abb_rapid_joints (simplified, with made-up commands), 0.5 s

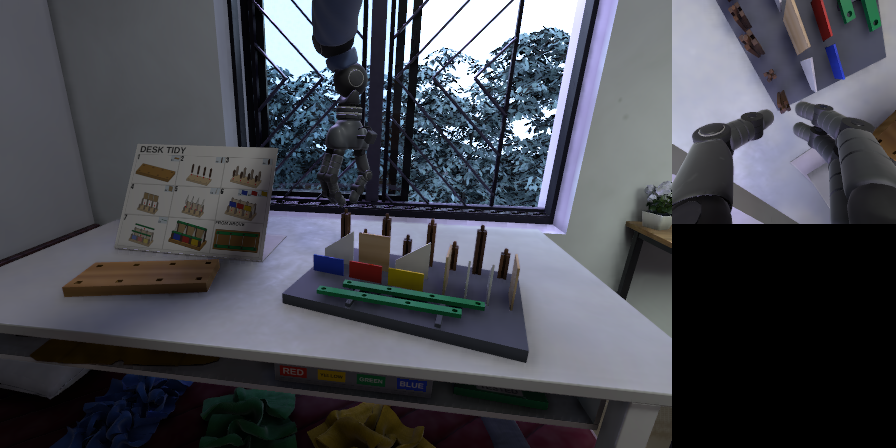R joints 106 28 -130 68 -67 27 -19, 941 -350 164, -6 0 -100, -84 54 5, 26, tips 0 -25 177, 15 24 178, -15 24 178. Torso joints 727. Base. Camera 147 -626 367, 89 34 -31, 36 -93 1
MoveAbsJ [106.0,28.4,-130.2,68.0,-67.4,26.8,-18.6], v10, fine, tool0;
g_MoveTo 26.4;
Set_thumb [0.0,-25.1,176.6];
Set_index [15.2,23.8,177.6];
Set_middle [-15.2,23.8,177.6];
Set_torso [727.4];
Set_base [0.0,0.0,0.0];

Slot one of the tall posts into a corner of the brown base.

MoveAbsJ [101.6,28.9,-126.7,66.2,-67.8,23.5,-18.7], v100, fine, tool0;
g_MoveTo 26.9;
Set_thumb [0.0,-25.7,176.0];
Set_index [15.2,24.1,177.7];
Set_middle [-15.2,24.2,177.7];
Set_base [0.0,-0.2,0.0];
